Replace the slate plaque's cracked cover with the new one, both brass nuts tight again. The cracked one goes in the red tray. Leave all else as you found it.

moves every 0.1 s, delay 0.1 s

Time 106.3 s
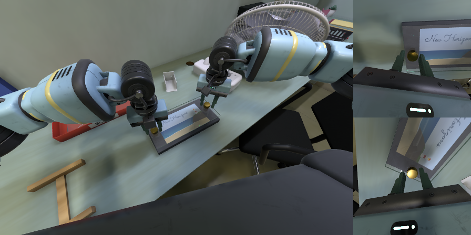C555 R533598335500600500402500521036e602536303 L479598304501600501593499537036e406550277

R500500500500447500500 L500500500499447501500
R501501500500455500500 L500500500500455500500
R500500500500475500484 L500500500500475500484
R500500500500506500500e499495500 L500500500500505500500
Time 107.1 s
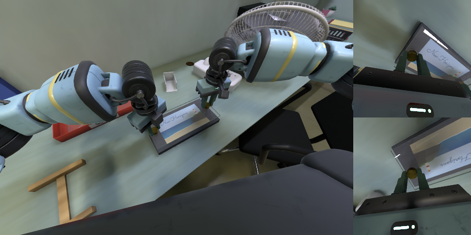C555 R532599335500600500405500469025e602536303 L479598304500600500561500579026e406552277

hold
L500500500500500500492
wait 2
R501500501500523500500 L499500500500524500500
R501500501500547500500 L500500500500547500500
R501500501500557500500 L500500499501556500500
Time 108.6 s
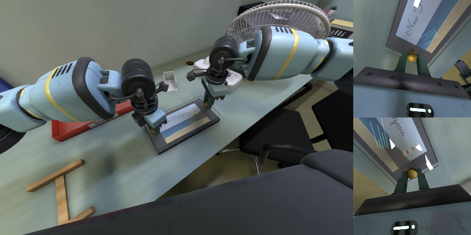C555 R532598335500600500487500599025e602534303 L479597304500600500565500424025e406548277

R501500501500520499500 L499500499500519500500
R501500501500520500500 L499500499500519500500
R501500501500520500500 L499500499500519500500
R501500501500527500500 L499500500500526500500
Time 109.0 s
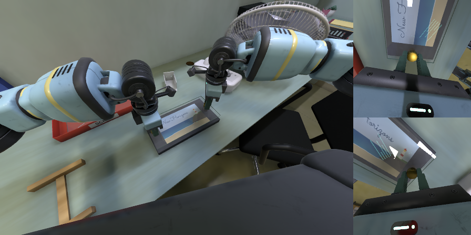C555 R532598335500600500523500597025e602535303 L479598304501600500535500406025e406548277

R501500501500541500500e499496500 L499500500500541500500
R501500501500553500500 L499500500500553500500
R501500501500559500500 L498500500500558500500
R501500501500560500500 L499500500501559500500
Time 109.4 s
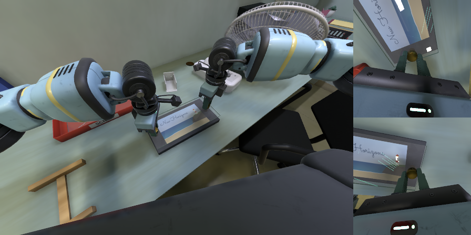C555 R532599335500600500576500565025e601534303 L479598304501600499472499404025e406547278

R501500501500560500500e500498500 L499500500501560500500
R501500501500561500500 L499500500501560500500e500495501
R501500501500560500500 L499500500501559500500
R501500501500559500500 L499500500501558499500
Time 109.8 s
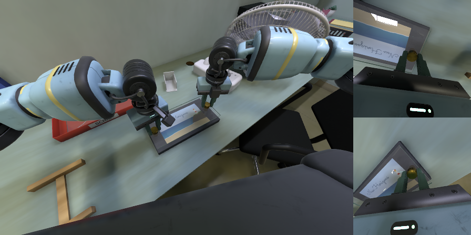C555 R532598335500600499598500482025e601533303 L479598304500600499408499461025e406545278

R501500501500558500500e501496499 L499500500500557499500
R501500501500556500500 L499500500500555500500
R501500501501548500500 L499500500501547500500
R501500501501537500500 L499500500500537499500
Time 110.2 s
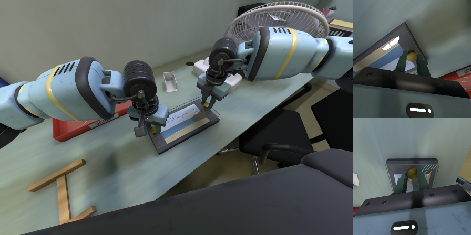C555 R532599335500600499553500415025e601533303 L479598304499600500409499541025e406545278

R501500501500521500500 L499500500500521500500
hold
R500500500500496500500 L500500500500497500500
hold
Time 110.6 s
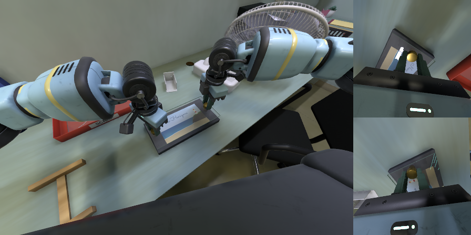C555 R532599335500600500530500405025e601533303 L479598304500600500421500562025e406545278

hold
hold
hold
R500500500500489500510 L500500500500495500510
R500500500500478500509 L500500500500490500509
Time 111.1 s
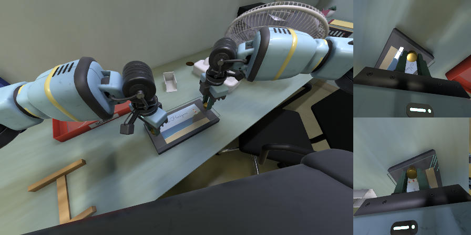C555 R532599335500600500536500407025e601533303 L479598304500600500419500559025e406546277

R500500500500468500500 L500500500500487500500
R500500500500461500500 L500500500500485500500
R500500500501457500500e500500500 L500500500500484500500
R500500500501456500500 L500500500500484500500
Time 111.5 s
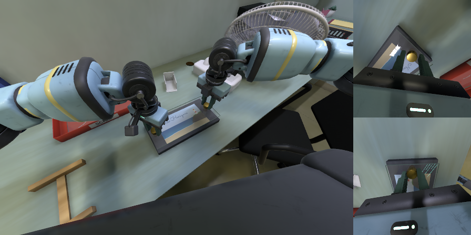C555 R532599335500600499577500436028e602534303 L479598304500600500409500541034e406546277

R500500500500457500500 L501500500500484500500
R500500500500458500500 L501500500500484500500
R500500500500464500500e500499500 L500500500500486500500
R500500500500474500484 L500500500500490500484
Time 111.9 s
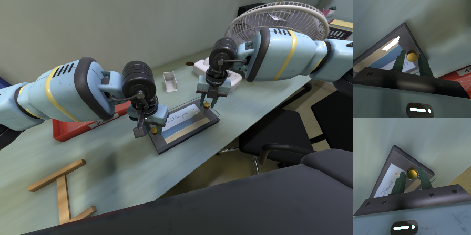C555 R532599335499600500599500487034e602535303 L479598304500600500402500522034e406546277

R500500500500496500500 L500500500500499500500
R500500500500517500500 L500500500500507500500
R500500500500532500500 L500500500500513500500
R500500500500541500500e499496500 L500500500500517500500
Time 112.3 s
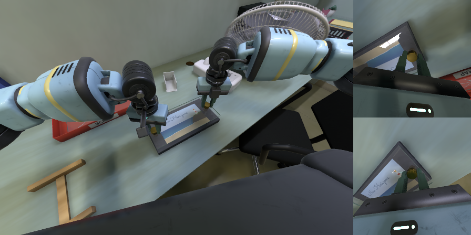C555 R532599335500600500600500491025e602534303 L479598304500600500402500520026e406546277

R500500500500545500490 L500500500500518500500
R500500500500545500500 L500500500500518500490
R500500500500545500500 L500500500500518500500
R500500500500543500500 L500500500500518500500
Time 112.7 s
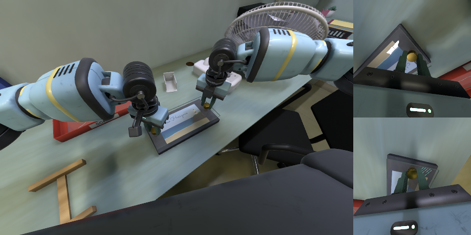C555 R532599335500600500578500438025e602534303 L479599304500600500409500541025e406546278

R500500500499538500500e500498500 L500500500500516500500
R500500500500531500500 L500500500500513500500
R500500500500518500500
L500500500500503499500
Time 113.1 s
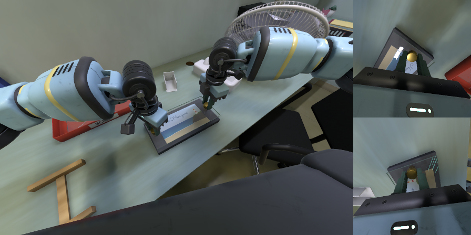C555 R532599335500600500532500405026e601533303 L479598304499600500420500561025e406546277

hold
R500500500500501500500
hold
hold
R500500500500506500500
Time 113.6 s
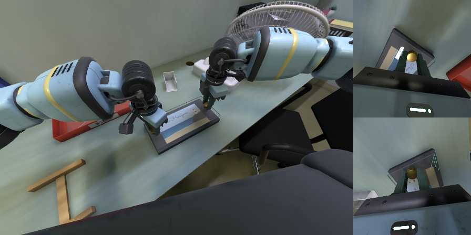C555 R532599335500600500530500405025e601533303 L479598304500600500421500561025e406546277

R500500500500511500500
R500500500500516500500
R500500500500520500500
R500500500500519500500
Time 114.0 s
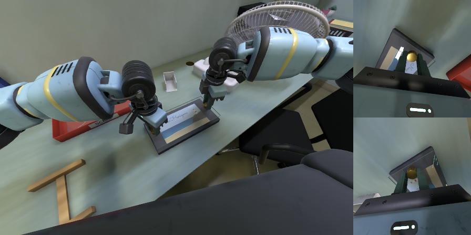C555 R532599335500600500517500401025e601533303 L479598304500600500421500561025e406546277

R500500500500515500500
R500500500500509500500
hold
hold
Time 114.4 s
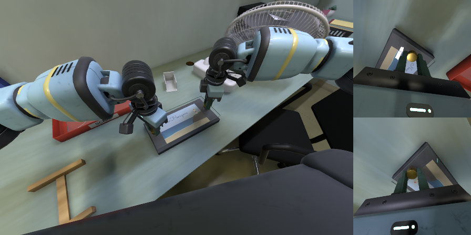C555 R532599335500600500496500400025e601533303 L479598304500600500421500561025e406546277

R500500500500501500525 L500500500500501500525
hold
hold
hold
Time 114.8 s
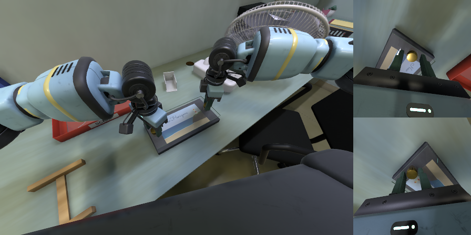C555 R532599335500600500496500400047e601533303 L479598304500600500421500562050e406546277

R500498500 L500498500
R500491500 L500492500
R500482500e500489499 L500482499
R501467498e502482496 L499468497e500492500
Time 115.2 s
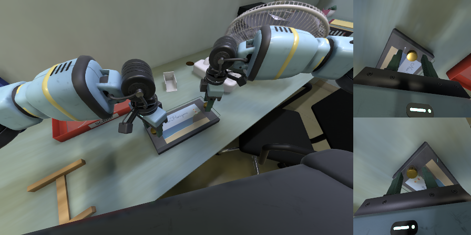C555 R532596335500600500495500400050e602531303 L479595304500600500422500562050e406544277

R503457495501500501505e506480494 L497458495501500500505e496474498
R507461491506500502500 L493461490506500498500
R511471487512500503507 L489470485512500495509
R513477483516500505500 L485478480516500494500
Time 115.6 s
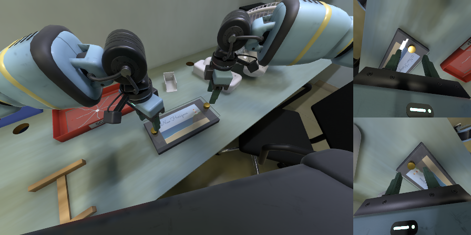C555 R534581332498600506495506400061e608525298 L477580301502600507422498562061e400536274

R513482482516500505500 L484483479516500494500
R509490488510500503500e520505486 L490490486510500496500
Re507514498
R500502501500500500500e501520504
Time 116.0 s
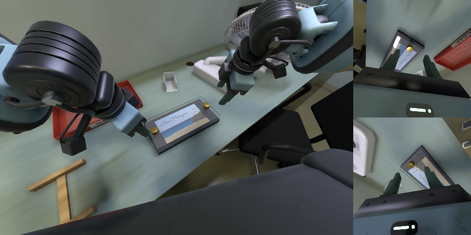C555 R539574326492597525495524403062e617525292 L472574294510596525421492561062e391534269

Re499519505
Re498516504 Le500500500
Re499515503
Re498514503 L500500500
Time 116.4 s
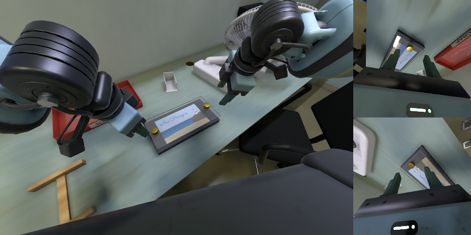C555 R539575326492596525494525403062e616534294 L472574294510596525421492561062e391535268

R500501500e497512503
Re499513502
Re496514503
Re496516503
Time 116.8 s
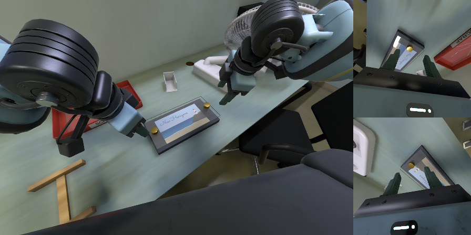C555 R539575326492597525494525403062e615540295 L472574294510596525421492561062e391534268

Re495515503
Re497514502
R500501499e496514502
Re495515502
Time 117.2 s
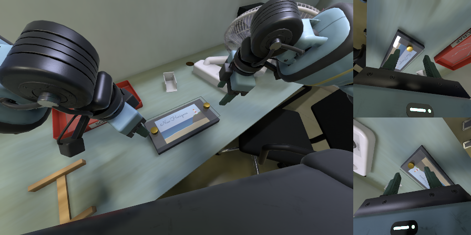C555 R539575326492597525495525403062e614546296 L472574294510596524421492561062e391534268

R502497497502500501506e502512498 L497497496503500499506
R507492490508500503500e508515492 L491492488508500497500
R511488484512500504505e510526488 L488487483512500496503
R510489485511500503500e504527491 L490489484511500496500
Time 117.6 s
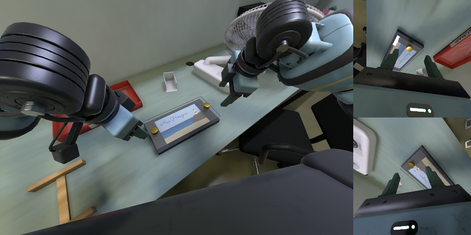C555 R541572323489594532494532405070e616554293 L469572291512594532421490561070e385533263

R507493491508500502500e501519494 L493493489507500497500
R504497497e500509497
hold
L500500500500500500500
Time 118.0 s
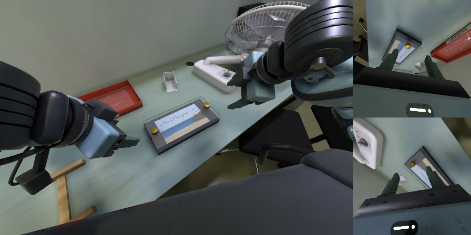C555 R543569320487590541493541409070e616559291 L467569287516590540421487559070e382533260

hold
hold
hold
hold
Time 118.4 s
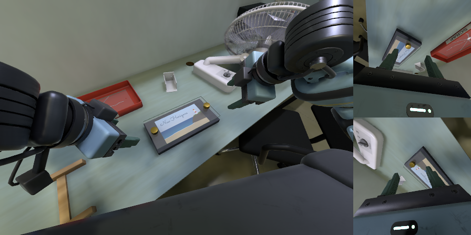C555 R543570320487590541493541409070e616559291 L467569287516590540421487559070e382533260

hold
hold
hold
hold
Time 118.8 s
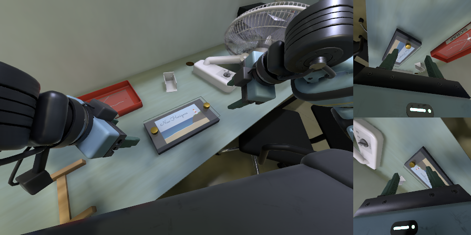C555 R543570320487590541493541409070e616559291 L467569287516590540421487559070e382533260

hold
hold
hold
hold
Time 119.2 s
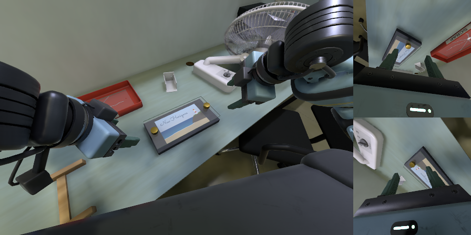C555 R543570320487590541493541409070e616559291 L467569287516590540421487559070e382533260

done
